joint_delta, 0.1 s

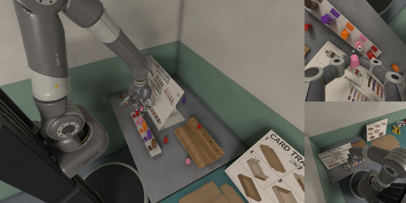R joints 6 10 3 137 -6 40 -127, 406 -10 183, -2 5 -100, -33 94 5, 13, tips 0 -20 175, 30 109 170, 0 17 178, -30 104 173. Torso joints 807. Base. Camera 47 -483 831, 47 51 -72, 71 -70 -3

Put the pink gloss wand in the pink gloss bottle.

R487510516506509481500487t500509497i500500500m500486494r500505496 B500500500
